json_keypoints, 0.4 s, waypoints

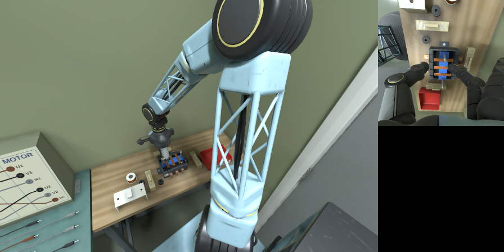R 507 -49 995, 0 1 -100, 98 -19 0, 45, tips 0 -41 176, 30 125 157, 0 27 178, -30 124 157. Camera 8 154 1648, 61 -44 -66, -59 -81 0
{"arm": {"points": [506.7, -49.8, 1115.1, 475.5, -43.0, 995.0, 538.9, -55.4, 995.2], "thumb": [0.0, -41.1, 176.0], "index": [30.3, 124.8, 156.9], "middle": [0.0, 26.8, 178.2], "ring": [-30.3, 124.5, 156.9]}}

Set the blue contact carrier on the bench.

{"arm": {"points": [509.9, -81.5, 1074.6, 489.7, -76.8, 954.4, 532.1, -85.1, 954.7], "thumb": [0.0, -29.3, 175.1], "index": [30.3, 123.9, 157.9], "middle": [0.0, 16.0, 176.2], "ring": [-30.3, 124.0, 157.4]}}
